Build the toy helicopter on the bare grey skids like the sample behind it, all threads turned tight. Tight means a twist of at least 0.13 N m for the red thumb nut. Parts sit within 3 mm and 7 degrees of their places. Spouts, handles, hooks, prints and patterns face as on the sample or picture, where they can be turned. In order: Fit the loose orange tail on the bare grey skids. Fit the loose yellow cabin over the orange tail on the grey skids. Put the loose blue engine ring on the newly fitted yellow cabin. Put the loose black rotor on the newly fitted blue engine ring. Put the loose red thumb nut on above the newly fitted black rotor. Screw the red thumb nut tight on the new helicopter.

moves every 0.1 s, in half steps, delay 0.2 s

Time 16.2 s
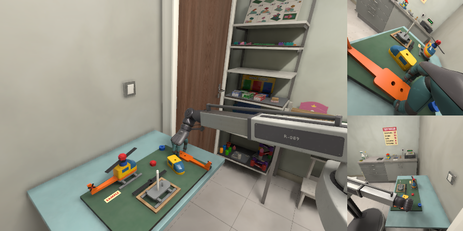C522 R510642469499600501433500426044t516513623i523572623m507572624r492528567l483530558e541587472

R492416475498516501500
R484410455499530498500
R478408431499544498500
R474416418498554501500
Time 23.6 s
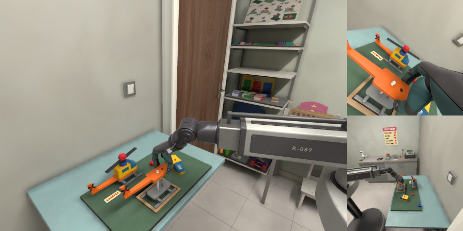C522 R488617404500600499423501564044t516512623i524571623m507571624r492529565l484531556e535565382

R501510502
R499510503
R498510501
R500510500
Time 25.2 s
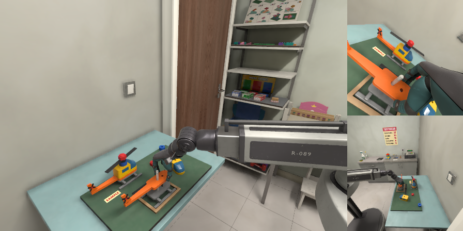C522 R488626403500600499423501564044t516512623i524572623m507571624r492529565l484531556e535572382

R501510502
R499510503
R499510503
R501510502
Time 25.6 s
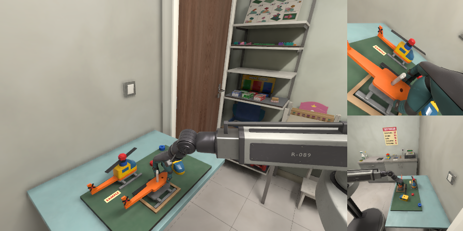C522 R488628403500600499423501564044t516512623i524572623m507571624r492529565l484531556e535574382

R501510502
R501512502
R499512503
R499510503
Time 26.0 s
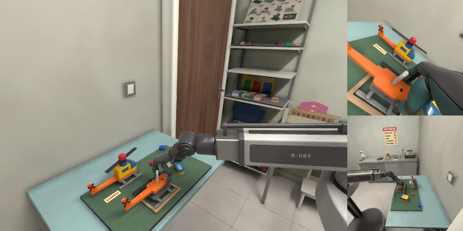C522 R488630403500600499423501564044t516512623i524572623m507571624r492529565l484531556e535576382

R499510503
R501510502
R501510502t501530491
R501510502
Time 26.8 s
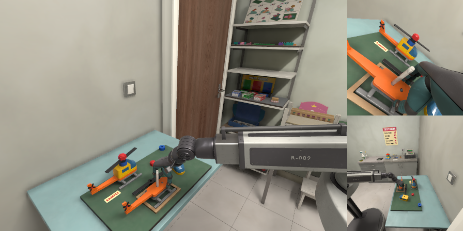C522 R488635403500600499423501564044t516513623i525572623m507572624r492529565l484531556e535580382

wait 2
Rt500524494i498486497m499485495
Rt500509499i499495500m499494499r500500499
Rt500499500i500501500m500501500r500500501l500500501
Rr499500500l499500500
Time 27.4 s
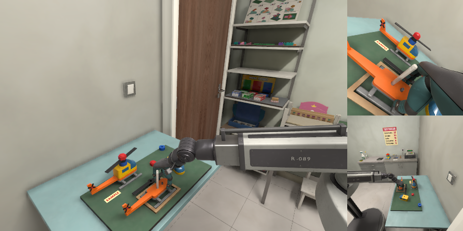C522 R488636403500600499423501564045t516512623i524572623m507572624r492529565l484531556e535581382

Ri500501500m500501500r500500499l500500499
R499498503t500499500r500500499l501500500
R499494504500504500500t500498500i500502500m500502500l501500500
R503488508500510500500t500495499i500506499m500507499r500500503l500500502
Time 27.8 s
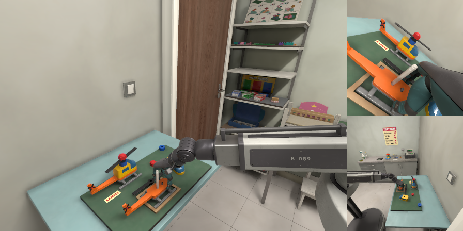C522 R488636403500600499423501564049t516510623i524574624m507574625r492529565l483531556e535580382

R506476517500522500500t499494498i500510499m500511498l499500508
R509466526500534500500t499494499i499511499m499512498r499502509l500499508
R512466536500546500500t499498500l499501507
R514476542500554500500t500501500m499503500r499501506l500500503
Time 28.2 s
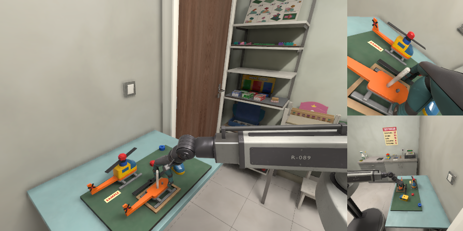C522 R489631406500600499433501575064t515504622i524583623m507584623r492529570l483531562e534577382

R515488543502558499500t500503500r500501503l500500502
R516496545502560499500t500503500r500501503l500501506
R516500545502560499500t500503500r500501503
R516502545501560497500
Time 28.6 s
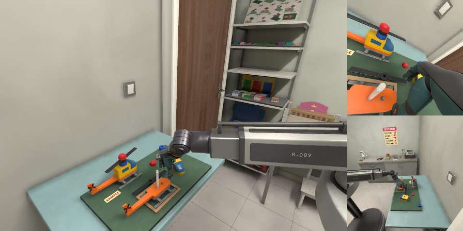C522 R492628415499600499469500595066t515506622i524587623m506587623r492531576l482531566e529574383

R515502543499560498500
R515500543499560498500
R516500545501560497500
R516502545501560497500
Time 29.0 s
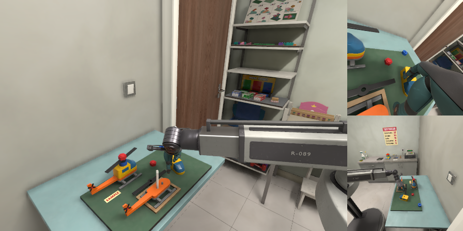C522 R496628424499600499513501599064t515508622i523587623m506587623r491532579l482532570e520574388

R516502545502560499500
R515502543500558500500
R516502545499558498500
R515500543499556498500
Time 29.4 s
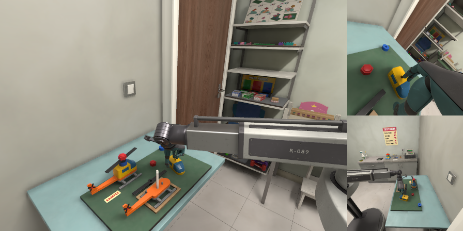C522 R499628433499600501554500584064t515508622i523587623m506587623r491532579l482532570e511575398

R513500538499550498500
R510500530499542498500
R508500523500528500500
R504500511500514500500
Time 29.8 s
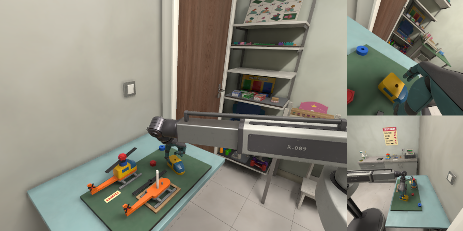C522 R502628441500600501581499558064t515508622i523587623m506587623r491532579l482532570e504575411

hold
hold
R501500502
hold
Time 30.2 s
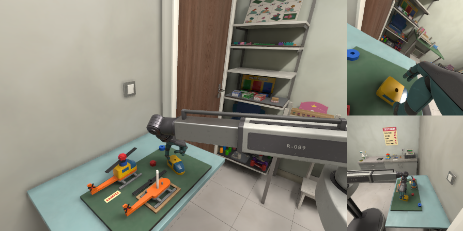C522 R503628442500600501585499553064t515508622i523587623m506587623r491532579l482532570e503575413

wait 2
R501506502
R501512504497500499500
R501520504
R501526502
R501530502
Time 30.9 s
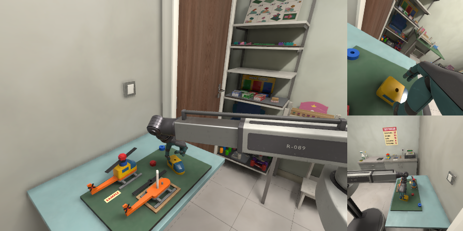C522 R503629442501600500585499553064t515508622i523587623m506587623r491532579l482532570e503577414

R501530502
R501522502
R501516502
R500510500
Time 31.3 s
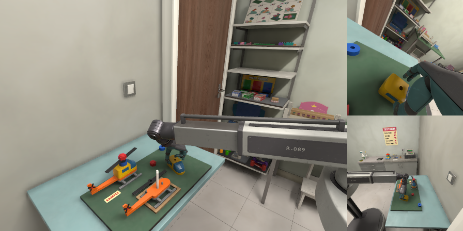C522 R503635443501600500585499553064t515508622i523587623m506587623r491532579l482532570e503582414

R500506500
hold
R499500503
hold
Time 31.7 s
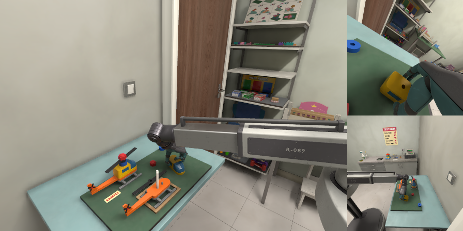C522 R503637442501600500585499553064t515508622i523587623m506587623r491532579l482532570e503583414

hold
Rt500501500i500495500m500498500
Rt500504500i500492500m500495500
Rt500504500i500492500
Rt500504500i500493500m500495500
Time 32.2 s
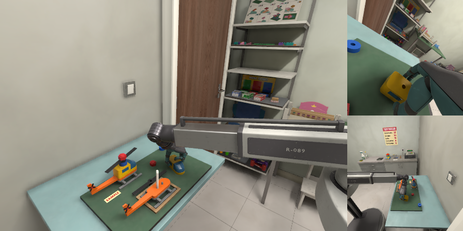C522 R503637442501600500585499553062t515509622i523585623m506586623r491532579l482532570e503583414

Ri500494500m500495500
Rt500502500i500500501m500495500
Rt500503500i500502500m500494500
Rt500499500m500494500
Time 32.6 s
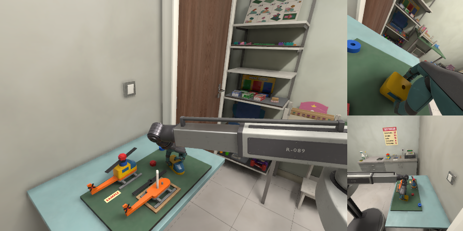C522 R503637442501600500585499553050t515513622i524576623m506580623r491532579l482532570e503583414

Rm500494500
Rt500507499i500494500m500497499r500499498
Rt500517498i499490500m500495498r500499496l501500497
Rt501523495i499488499m500493497l501499496
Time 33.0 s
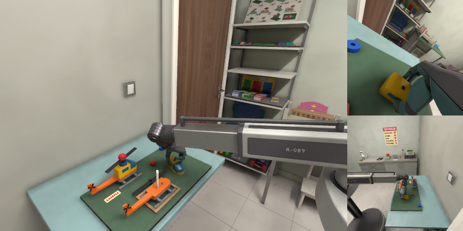C522 R503637442501600500585499553050t516512622i524579623m506575624r491532579l482532570e503583414

Rt501520496m500491497r500499496l502499496
R499496498500498500500t501521495i499488498m500488497r500499496l502499496
R498486494500492500500t501520496r500499496l501500496
R492466484500478500500r500499496l501499496
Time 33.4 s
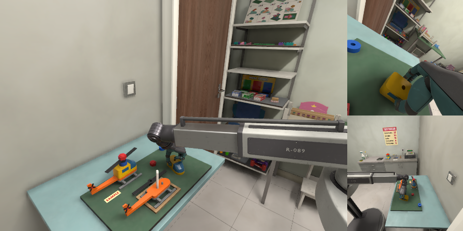C522 R503637442501600500585499553045t515516622i523576623m506576623r492530575l483531566e503583414

R488446472500464500500r500499496l501499496
R484426461498452501500t502521495r500499496l501500496
R482416455498446501500
R481412451500442500500r500499496
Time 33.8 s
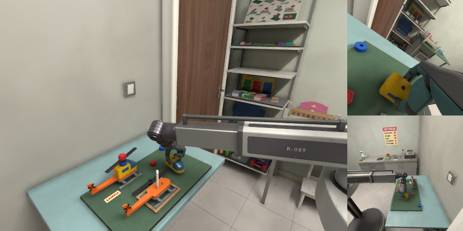C522 R501629438501600500573500569045t515515622i523575623m506575623r492529571l484530561e507574405

R482412453500440500500m499490497r500500496l500500498
R482418453500442500500
R482428453500442500500
R480448454498442501500r500500497
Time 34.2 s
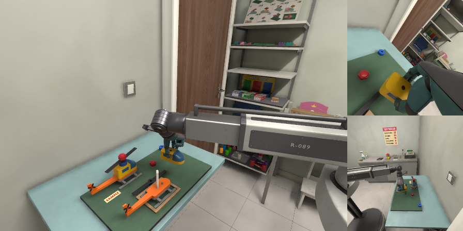C522 R497610428501600499537500593045t515515622i523575623m506575623r492528567l484531557e514558391

R480470454498442501500
R480488454498442501500
R482496453499442503500
R482500453499442503500
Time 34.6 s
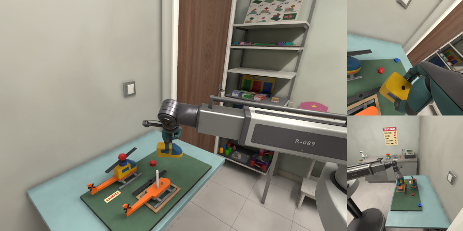C522 R493600417502600500494501600045t515515622i523575623m506575623r492528565l484530556e522551382

R482502453498442501500
R480502454498440501500
R481504456499442503500
R484508461499450503500
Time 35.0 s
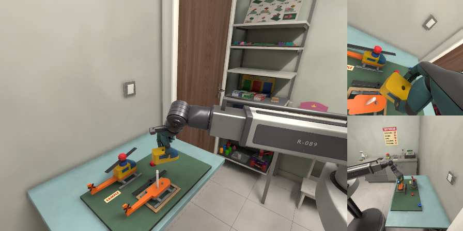C522 R489600406502600500452501588045t516515622i523575623m506575623r492528565l484530556e529551378

R486510467498458501500
R491510480498474501500
R495508491498486501500
R497504499
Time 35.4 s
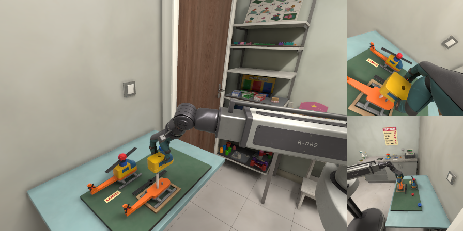C522 R486602398501600500425501567045t516515622i523575623m506575623r492528565l484530556e532553376

hold
hold
hold
hold
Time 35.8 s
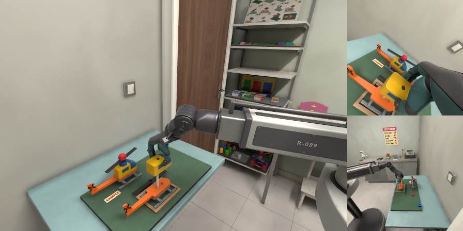C522 R485602397501600500423501564045t516515622i523575623m506575623r492528565l484530556e533553377

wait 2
R499502503
R495504504t500521495m500490498r500501498
R493506504
R495508504
R499508503
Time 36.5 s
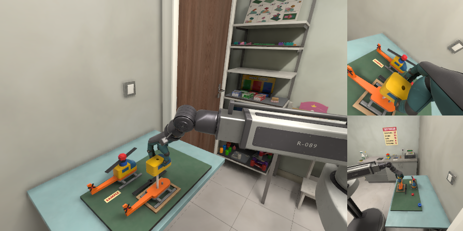C522 R484603398501600500423501564045t515515622i523575623m506575623r492529565l484530556e532554377

R499506503
R499506503
R501508502
R501510502
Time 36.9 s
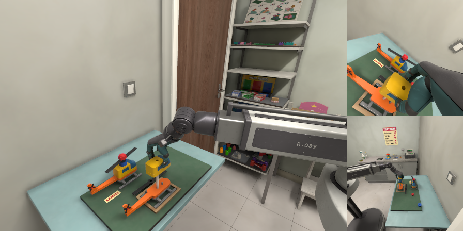C522 R484605398501600500423501564045t514515622i523575623m506576623r492529564l483530556e531555377

R501510502
R499510503t503521495m500489497
R499510503
R501510502
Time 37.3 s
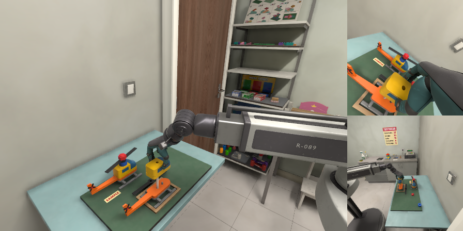C522 R484607398501600500423501564045t514515622i523575623m506576623r492529564l483530556e532557377

R501510502
R501508502
R499510503
R499508503
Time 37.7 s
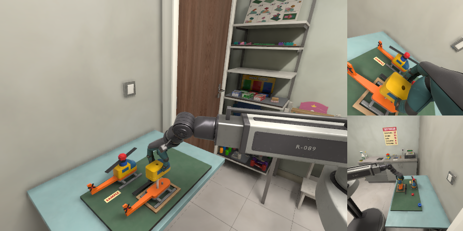C522 R484610398501600500423501564045t516515622i523575623m506575623r492529564l483530556e532559377

hold
R501498502
R501498502
hold
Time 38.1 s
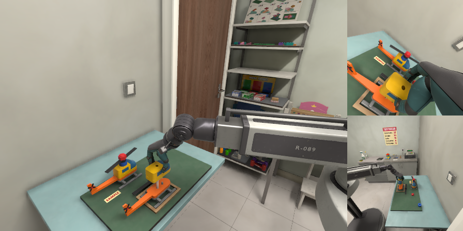C522 R484611398501600500423501564045t516515622i523575623m506575623r492529564l483530556e532560377

R499504503
R499514503
R501524502
R501532502
R501536502
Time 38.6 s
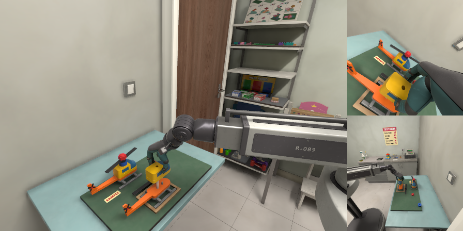C522 R484613398501600500423501564045t516515622i523575623m506575623r492529564l483530556e531562377

R499536503
R499534503
R501530502
R501524502
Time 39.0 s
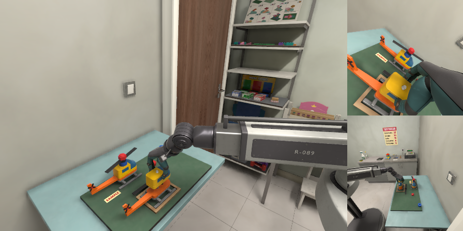C522 R484621398501600500423501564045t516515622i523575623m506575623r492529564l483530556e531569377

R501520502
R499514503
R501510502
R501508502
